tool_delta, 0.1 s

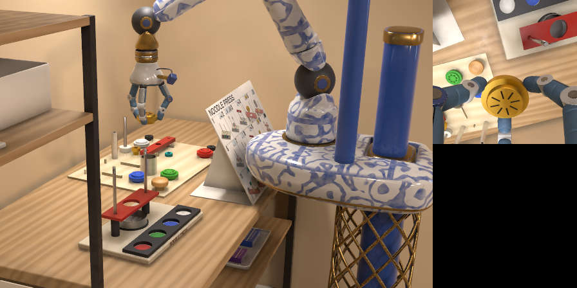R -172 466 1639, 1 100 -1, -93 0 -36, 51, tips 0 -33 146, 29 16 146, -30 17 146. Base. Camera 725, 1 31 95, 100 -3 0

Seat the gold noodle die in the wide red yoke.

R545524483499500490485t500510497i487493495m514492496 B500500500
